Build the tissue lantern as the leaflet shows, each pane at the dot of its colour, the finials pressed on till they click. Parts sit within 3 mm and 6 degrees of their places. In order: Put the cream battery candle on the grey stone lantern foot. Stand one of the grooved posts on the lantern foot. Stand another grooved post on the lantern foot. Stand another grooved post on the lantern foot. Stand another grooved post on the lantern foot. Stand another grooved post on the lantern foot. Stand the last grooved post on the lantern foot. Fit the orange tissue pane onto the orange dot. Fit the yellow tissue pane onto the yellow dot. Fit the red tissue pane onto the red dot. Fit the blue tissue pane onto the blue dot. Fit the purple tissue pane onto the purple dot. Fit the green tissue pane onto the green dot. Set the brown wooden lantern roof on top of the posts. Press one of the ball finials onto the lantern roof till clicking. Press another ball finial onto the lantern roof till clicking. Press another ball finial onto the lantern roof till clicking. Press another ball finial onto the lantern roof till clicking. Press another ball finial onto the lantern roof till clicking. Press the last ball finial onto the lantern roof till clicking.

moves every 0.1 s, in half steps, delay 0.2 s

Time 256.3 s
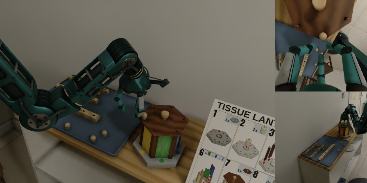C535 R504623400500600501444501417032t500476652i521512652m479512653e443600367

R423592534500478500500t500505499i494496498m507496498
R436584528500480500500t500496502i505503503m495503503
R449570521502484500500
R468552514502490498500
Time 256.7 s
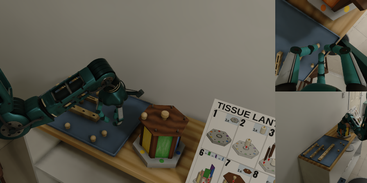C535 R487642407500600499458499409019t500481651i515509650m486508650e425605364

R485536506i502501501
R496520501
hold
R500500500
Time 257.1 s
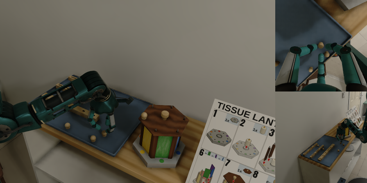C535 R481653410500600500464500407028t500478652i520511652m481511652e418606361

hold
hold
R500512500
R500526500
R498528500
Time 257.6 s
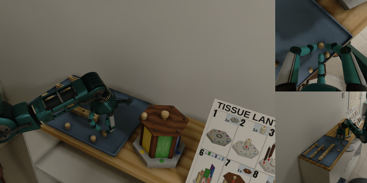C535 R481653410500600500463500407029t500478652i520511652m481511652e418606361

R498520500t500503500i498499500m502499500
R500512500t500505500i496498500m504498500
R500506500t500505500i496498500
Rt500505500i496497500m504497500
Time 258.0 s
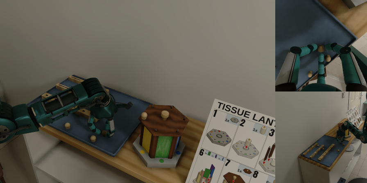C535 R480658410500600500463500407025t500480652i518511652m482511653e417607360

Rt500505500i496497500m504497500
Rt500505500i496497500m504497500
Rt500501499i498499499m502499499
Rt500513492i483490489m517490489
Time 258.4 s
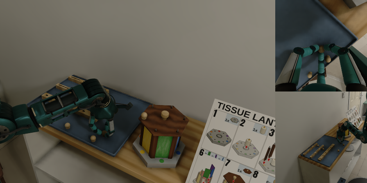C535 R481658410500600500463500407017t500485653i515509653m485509653e417607360

Rt500525484i469482475m532482475
R500498500t500533477i461478463m539477463
R500480500t500531478i462478464m538478464
R502460498t500529480i462478465
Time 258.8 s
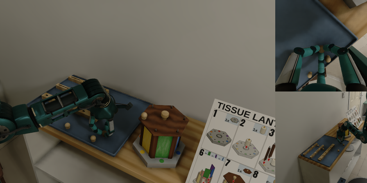C535 R480659410500600500463500407012t500487651i513508651m487508652e417607360

R512444485500506502500t500519487i467481471m533481471
R526428471502516502500t500515490i470483476m529483476
R540418455502526500500t500512493i474485481m525486481
R552414440502534498500t500508495i478488485m521488485
